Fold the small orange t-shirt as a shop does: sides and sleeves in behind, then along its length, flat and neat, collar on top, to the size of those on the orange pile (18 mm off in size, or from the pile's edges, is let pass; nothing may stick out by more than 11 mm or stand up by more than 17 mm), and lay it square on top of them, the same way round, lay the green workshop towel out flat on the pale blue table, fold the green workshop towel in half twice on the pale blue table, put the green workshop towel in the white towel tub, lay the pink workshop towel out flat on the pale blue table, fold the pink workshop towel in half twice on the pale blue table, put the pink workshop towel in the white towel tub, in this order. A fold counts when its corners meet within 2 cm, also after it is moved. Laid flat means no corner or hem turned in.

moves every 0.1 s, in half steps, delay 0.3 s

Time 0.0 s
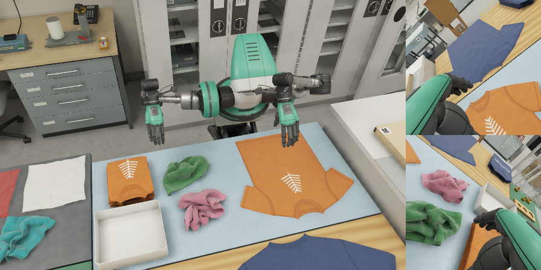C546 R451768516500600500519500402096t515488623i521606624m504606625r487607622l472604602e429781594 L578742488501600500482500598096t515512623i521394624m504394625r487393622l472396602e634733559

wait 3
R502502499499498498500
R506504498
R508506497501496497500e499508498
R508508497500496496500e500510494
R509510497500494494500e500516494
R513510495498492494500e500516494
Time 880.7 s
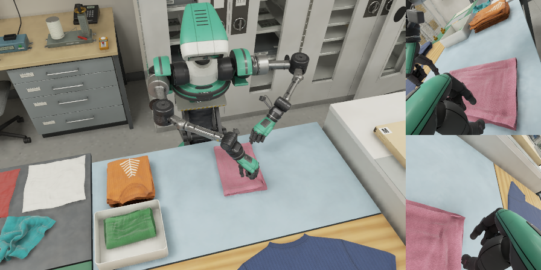C546 R548799479494600494596504473017t515525625i515569626m507544574r490541566l479539559e453747527 L563799533483599499571513569017t514475624i515431626m506456575r490460566l479461559e626750624

R454500491507530491500 L507498455506472504500
R454500491509530490500t500499500 L508498452506472504500
R457502493509532490500 L507500450506472504500
R459504494509532490500t500499500i500501500 L507500450506472504500i500499500
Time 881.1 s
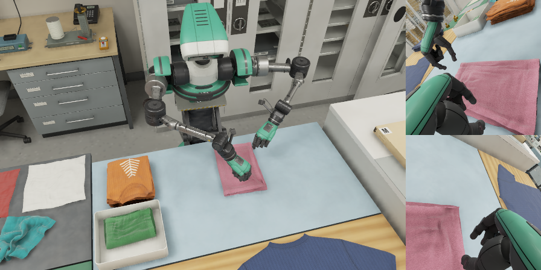C546 R540799477499600502588502453018t515524625i515570626m507544574r490541566l479539559e443745527 L565799525481598500557511581019t515477624i515430626m506456575r490460566l479461559e626752618

R464502494509530490500 L507500450506472504500e497504463
R468502495510530492500t500499500 L509498450505472502500t500501500
R475504496510530492500e474492505 L508498448505472502500
R484502497507532491500t500499500i499501500 L505500449505472502500i500499500
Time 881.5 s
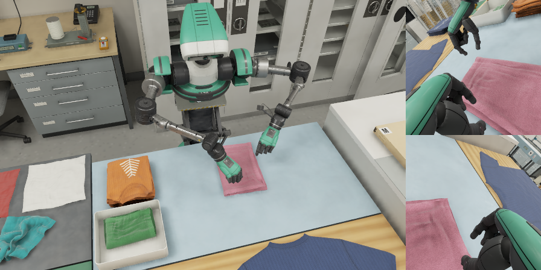C546 R531800476507599508576500435020t515523624i515571626m507544574r490541566l479539559e434745528 L566799515478597501540508591020t515477624i515429626m506456575r490460566l479461559e626755611

R489504500507532491500 L504502452504472505500t500501500
R494508502505532492500t501499500i500501500 L502506452501472504500t500501500i500499500
R496508501502532493500t500499500 L500508449501470504500
R497512503500534494500t500498500i500502500 L493514447501470502500t500501500i500499500
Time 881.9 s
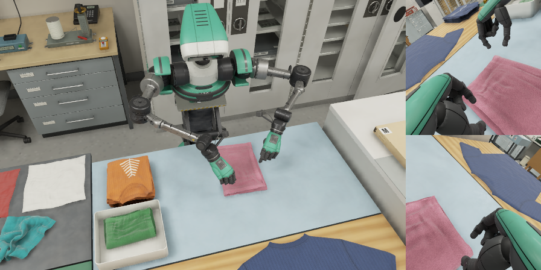C546 R527800475516598511560499420021t515522624i515572626m507544574r490541566l479539559e429744529 L567799504475597500522505597021t515478624i515428626m506456575r490460566l479461559e624755602

R495514504502534493500 L490518448501470502500t500501500
R497514503502532493500 L488520451501472502500t500501500i500499500
R498514501502528493500e502500499 L489518453501474504500t500501500
R499514503500524494500 L489516459501478502500
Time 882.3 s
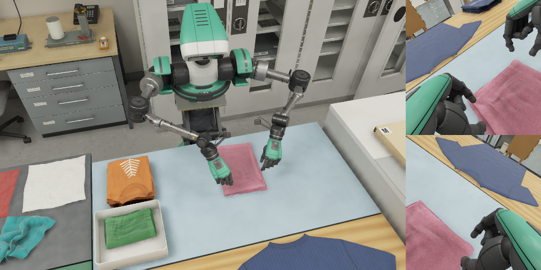C546 R527802476523597508540498409023t515521624i515573626m507544574r490541566l479539559e428744529 L567801494473596496502504600022t515479624i515427626m506456575r490460566l479461559e621758594

R499512503500520496500 L491514469499484503500
R499506503501512497500 L493508481498490501500
L497502492500494500500
hold
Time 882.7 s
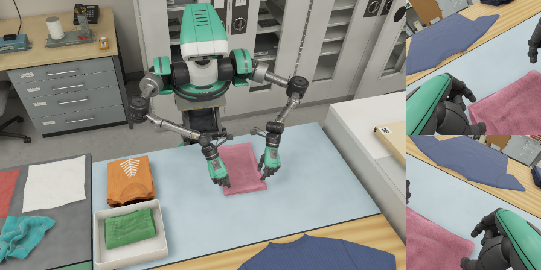C546 R526805476529596504523497403024t515520624i515574626m507544574r490541566l479539559e428744529 L565805485472596493485503599023t515480624i515426626m506456575r490460566l479461559e618761586

hold
hold
R501504502 L499504503
R501508504 L499508503
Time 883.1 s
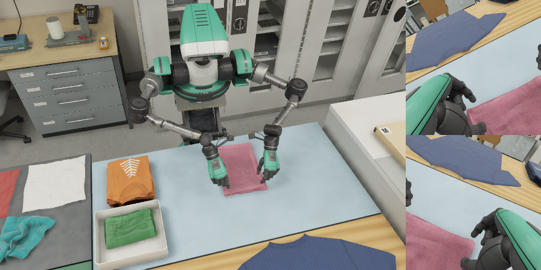C546 R526806476529596503519498402024t515520624i515574626m507544574r490541566l479539559e428744529 L564805483472596492481503598023t515480624i515426626m506456575r490460566l479461559e617761585

R504514505500502500500 L499516503
R505518507 L501520502
R502524506 L501524502
R501526504 L501526502
R501524502 L498524501
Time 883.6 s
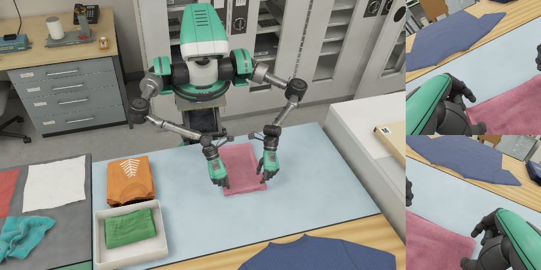C546 R527808477529596503518498402024t515520624i515574626m507544574r490541566l479539559e429746529 L564808483472596492481503598023t515480624i515426626m506456575r490460566l479461559e617762585

R500522500 L498522501
R498516501 L500516500
R498512501 L500512500
R500506500
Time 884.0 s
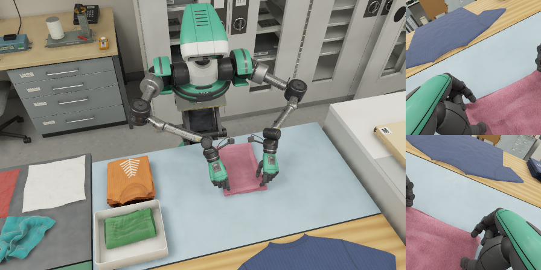C546 R527813477529596503518498402024t515520624i515574626m507544574r490541566l479539559e429748528 L564813483472596492481503598023t515480624i515426626m506456575r490460566l479461559e617764586

hold
hold
hold
R501500502 L500502500
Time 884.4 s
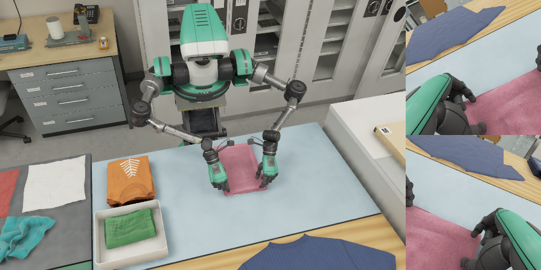C546 R527815477529596503518498402024t515520624i515574626m507544574r490541566l479539559e430749528 L564815483472596492481503598023t515480624i515426626m506456575r490460566l479461559e617764586

R501502502 L498504501
R501506502 L498506501
R502506499 L498506501
R502506499 L497508499
R503506501
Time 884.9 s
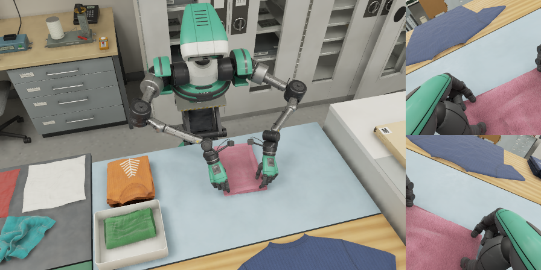C546 R527816477529596503518498402024t515520624i515574626m507544574r490541566l479539559e430750528 L564815483472596492481503598023t515480624i515426626m506456575r490460566l479461559e617765586

R503506501 L498506501
R502506499 Li499499500
Ri500500499 L498508501
hold
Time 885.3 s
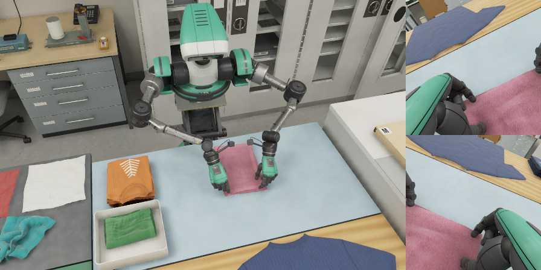C546 R528817477529596503518497402024t515520624i515574626m507544574r490541566l479539559e430750528 L563816483472596492481503598023t515480624i515426626m506456575r490460566l479461559e616765585

R502506499t500502500i500498500 L500508500t500498500i500504499
Rt501506499i501495499 L500508500t501491499i501510498m500500498r500499498l500500499
Rt501513498i501488498m500499497r500500497l500500498 Lt501485498i502516497m500500497r500500497l500500497
R500508500t501519496i502483496 Lt501485497i502514497m500500497r500500497l501500497
Rt500513497i501488498m500500497r500500497l500500497 L500508500t500492499i501507499m500500497r500500497
Rt500504499i500496500m500500497r500500497 Lt499498500i500501500m500500497r500500497l501499498
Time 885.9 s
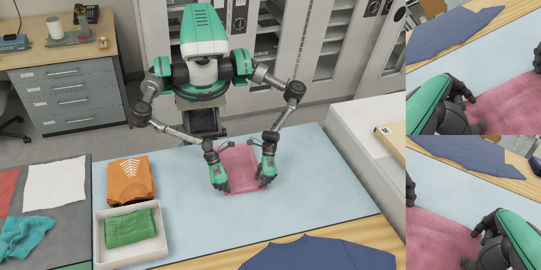C546 R528817477530595503518497402019t515523624i516570625m507544574r490541566l479539559e431751528 L563816483472596492481503598016t516476624i516433624m506457573r490460565l479460559e616765585

Rt499500501i500500501m500500497r500500497l501501498 L500506500t499501501i499498501m500500497r500500497l500500498
R499506498t499499501i500501501m500500497r500500497l501501498 L500508500t499502501i499498501m500500497r500500497l500500498
Rt499499501m500500497l500500498 Lt499503501i499498501r500499498l500499498
R502508499t499498501i499501501m500501498r499501499l500500499 L500510500r500498500l500499500
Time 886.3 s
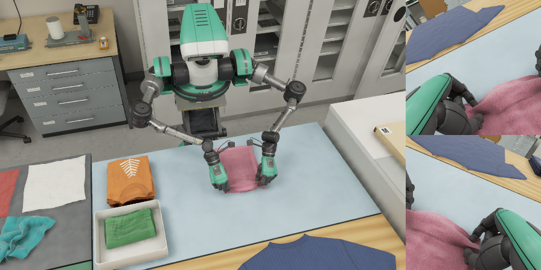C546 R528817477530595503518497402003t516534622i516561624m507543569r490540562l479540556e431751528 L563816483472596492481503598003t517466622i517440623m506456569r490460561l479460555e616765585

Rm500500501r499501500 Lt499504501i499498501m500500502r500499502l500500502
Rm500500503r500501502l500500502 Lm500500503
Rt499498501i500502501m500500502r500500502 Li500498501m500500502r499500502
Rt499495501i499505501m499500502r500500502l501499502 Lt499507502i500496501m500500502r499500502l500500502
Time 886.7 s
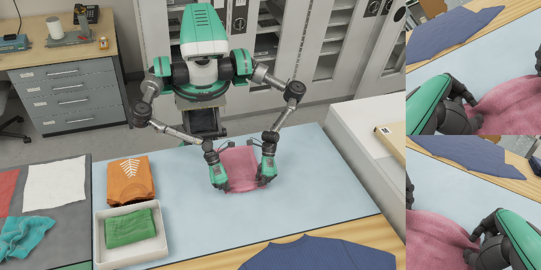C546 R528817477530595503518497402005t516533623i516562625m507544566r490541559l479540554e431751528 L563816483472596491481503598004t516467623i516439624m506456567r490459560l479459554e616765585

Rt499492501i499508501m499500502r500499504l501498503 Lt499509502i500493501m500500504r500501503
Rt499491501i499508500r500499505l500499504 Lt498510501i499493500m500500505r500501503l500500502
Rt499491501i500508500m500500502r500500502l500500502 Lt498510501i499495500m500500502r500501503
Rt499492501m500500502r500500501l500500501 Lt498511502m500500501r500500502l500500501
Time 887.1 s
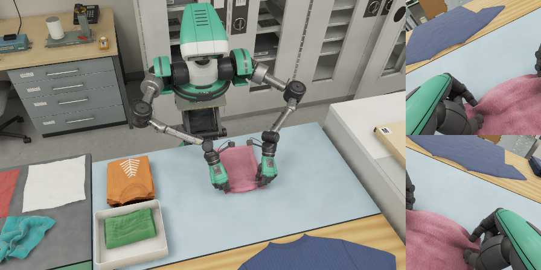C546 R528817477530595503518497402007t516532624i516563625m506544569r490541562l479540556e431751528 L563816483472596491481503598006t516468623i516435625m506457570r490459563l478460557e616765585

Rt498492501i499505501m500500502 L501508502t498511502i500499500
Rt498492501i499504501m500500502 Lt497511502l500501501
Rt499499500i500502500m500500502 L501510502t498505501i500502500l501501501
Rt500508499i501493499m500500501r500500499l500501499 Lt498497500i500505499
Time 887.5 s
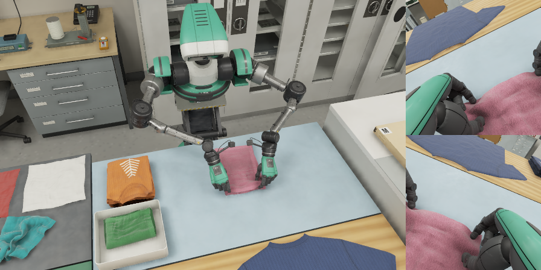C546 R528817477530595503518497402016t516526624i516570625m506544572r490540565l479539559e431751528 L563816483472595491481503598014t517473624i515430625m506457574r490460566l478460558e616765585

Rt500516497i501485497m500500497r500500497l501501498 L501512502500502500500t499489498i501511498m500500498r500500497l501500498
R497510499t501520495i502481495l501501497 Lt500483496i502516496m500500497
Rt500516495i502485495m500500497r500500497 L502510499500500500500t500482495i502516495m500500497r500500497l501500497
Rt499510497i501491497m500500497r500500497l500500498 Lt499489497i501509497m500500497r500500497
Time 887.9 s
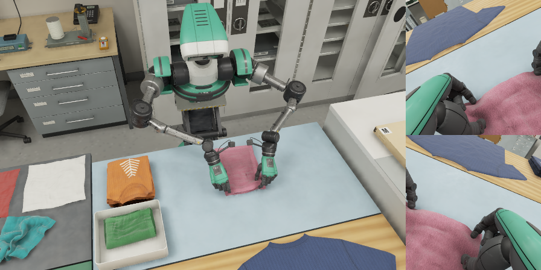C546 R528817477530595503518497402013t517528624i516568625m506543573r490540565l478539559e431751528 L563816483472595492481503598014t516474624i515433625m506457574r490460566l479461559e616765585

Rt499511496i501489497m500500497r500500497l500500498 Lm500500497r500500497l500500498
R499508498t500513496i502488497m500500497r500500497l500500498 L500508500i501507498m500500497r500500497l500500498
Rt500512497i502489497m500500497r500501497l500501498 Lt499495499i501505499m500500497r500500497l500500498
R499510498t499510497i501491497m500500497l500501498 Lt499498500i500502500m500500497r500499497l500499498
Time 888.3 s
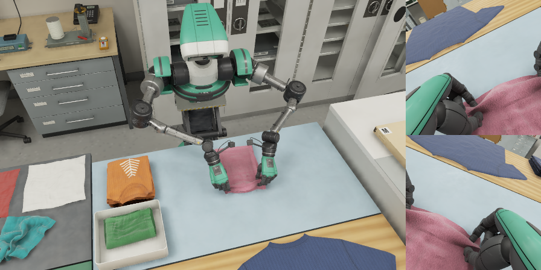C546 R528817477530595503519497402001t517536622i516561623m506543569r490540561l479540556e431751528 L563817483471595492482503598000t517463622i516442623m507457570r490460562l479461556e616765585

Rt498506499i500494499m500500497r500501498l500501498 L501510497t499500500i500501500m500500497l500499498
Rt498504499i500497499m500501498l500501498 Lt499501501i500500501m500499498l500499499
Rt499506499i501494499r499501499 Lm500499500r500499500
R499510498i501495499m500501499 Lt498503501i499499500m500500502r500500502l501501503
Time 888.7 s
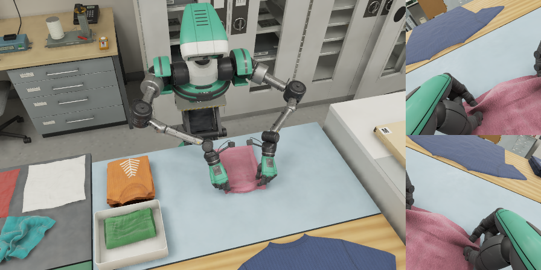C546 R528817477530595503519497402000t518537623i516560624m506544565r490541558l478541553e431751528 L563817483471595491482504598000t517463622i516441624m507457566r490460558l479460553e616765585

Rt499511496i502490497r500502499 Lt499502501i500501500m499501510r500501508l500502507
Rt500516494i503485495 Lt499495499i501507498m499500507r500501506l500501505
Lt500489497i502513496m500499501r499499500l500499500
Ri502484494 Lt500488496i502513495m500500497r500500497l501499497
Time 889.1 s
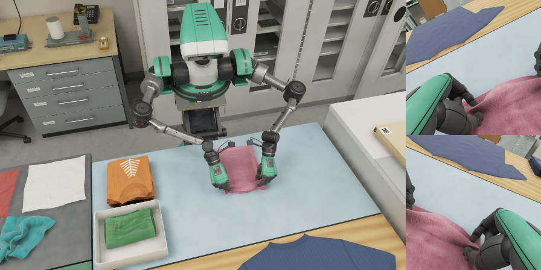C546 R528817477530595503518497402001t517537623i516561624m506545563r490542556l478542551e431751528 L563816483471595491482504598000t517464623i516440625m507457568r490460561l479461556e616765585

Lt500486495i503515495m500500497r500500497
L502510499t500485494i503515494m500500497r500500497l500499498
Lm500500497l500500498
Li502515494m500500497r500499497l500499498
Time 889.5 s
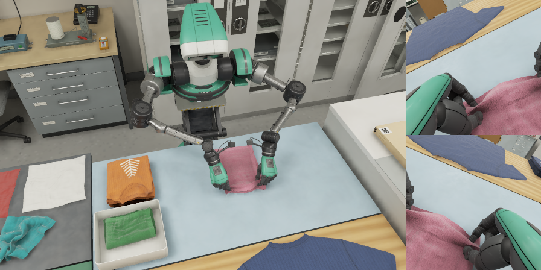C546 R528817477530595503519497402000t518538623i516560624m506545563r490543556l478542551e431751528 L563816483471595491482504598000t517462623i516443624m506456569r490460561l479460555e616765585

Lt500484495m500500497l500499498
Lm500500497r500499498l500499498
Lm500499498
Lt500484494i502517493m500499498r499499499
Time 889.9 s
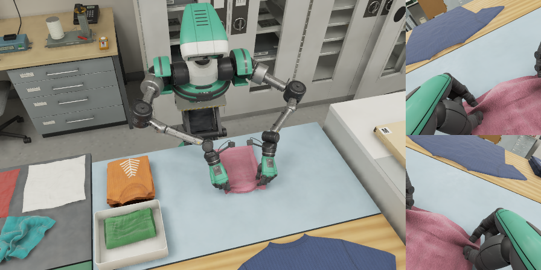C546 R528817477530595503519497402000t519538623i516559624m506545563r490543556l478542551e431751528 L563817483471595491482504598000t518462623i517443624m506456565r490459558l478459553e616765585

Ll500500499
Lr500499499
Lr500499499
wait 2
R497506499t498515494 L500506500
R497502499 L500502500
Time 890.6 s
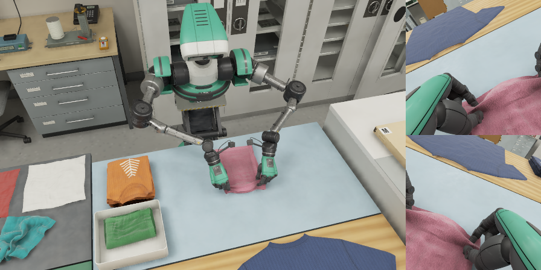C546 R528817477530595503519497402000t519538623i516558623m506545563r490543556l478542551e431751528 L563816483471595491482504598000t518461623i518443625m506455562r490457556l478458551e616765585

R500494500 L500496500
R500486500 L500488500
R498480501498500501500 L498482501
R497476503 L499476503
R498474505 L500476504
R498474505 L500474506
